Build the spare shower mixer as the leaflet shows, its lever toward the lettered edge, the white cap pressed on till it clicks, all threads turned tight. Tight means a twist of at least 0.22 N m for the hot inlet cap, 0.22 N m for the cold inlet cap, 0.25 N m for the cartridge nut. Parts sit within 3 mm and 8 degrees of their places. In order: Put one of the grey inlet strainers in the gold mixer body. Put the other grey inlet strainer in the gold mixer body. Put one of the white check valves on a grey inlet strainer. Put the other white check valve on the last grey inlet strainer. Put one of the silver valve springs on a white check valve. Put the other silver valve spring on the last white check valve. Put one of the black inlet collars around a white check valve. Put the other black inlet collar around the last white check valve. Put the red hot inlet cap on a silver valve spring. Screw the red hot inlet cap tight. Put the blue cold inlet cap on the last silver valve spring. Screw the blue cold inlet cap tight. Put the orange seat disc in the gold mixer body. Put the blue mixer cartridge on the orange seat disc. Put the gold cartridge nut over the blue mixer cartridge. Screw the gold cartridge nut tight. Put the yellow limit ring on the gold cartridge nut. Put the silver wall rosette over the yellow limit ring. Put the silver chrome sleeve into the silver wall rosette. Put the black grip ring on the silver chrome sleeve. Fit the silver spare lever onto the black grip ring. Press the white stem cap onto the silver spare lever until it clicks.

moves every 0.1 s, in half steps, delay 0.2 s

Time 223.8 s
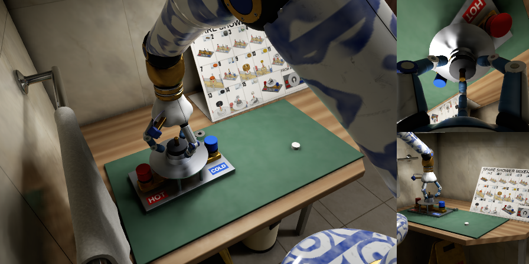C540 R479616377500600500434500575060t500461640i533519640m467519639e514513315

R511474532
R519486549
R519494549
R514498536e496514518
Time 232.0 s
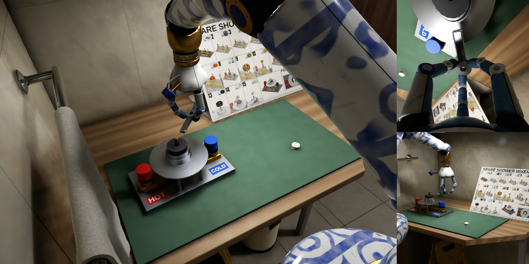C540 R488609400499600503440497580025t500480646i518510646m482510646e516520328

R473458423509426500500
R476470429501444503500
R480494444494462499500
R485516462487478494500
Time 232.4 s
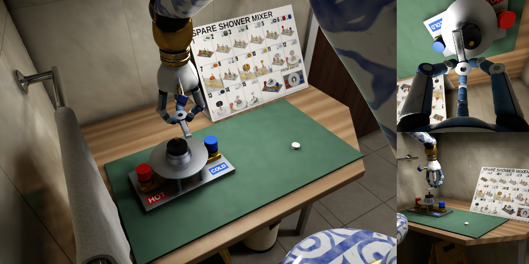C540 R482599384495599511405492531025t500480646i519510646m483510645e522506314

R492526480486490491500
R496526494488498492500
R499516497491500496500
hold
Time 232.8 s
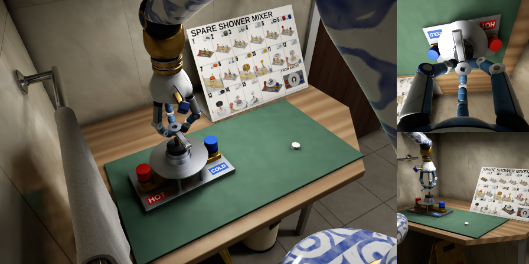C540 R480602376498600503402498517025t500480646i519510646m483510645e522505312

hold
hold
Ri484491491m515494493
R502504501
R502508501
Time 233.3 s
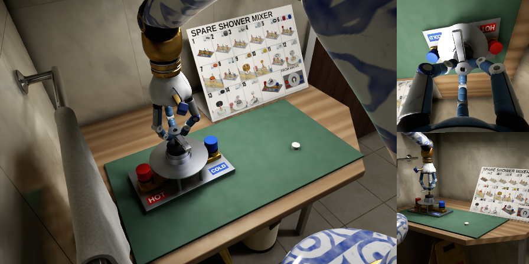C540 R480604376500600500402500517025t500480646i519510646m483510645e521507314

R500510500500502500500
R501510498
R501510498
R500510500
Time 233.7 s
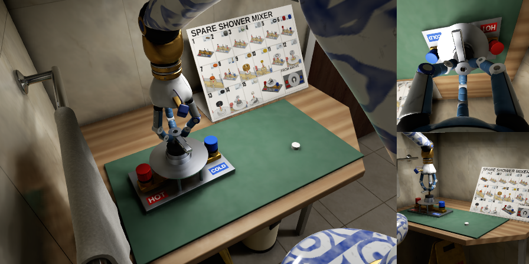C540 R480605376500600500402500518025t500480646i519510646m483510645e520508315

R500510500
R500512500
R501512498
R501510498
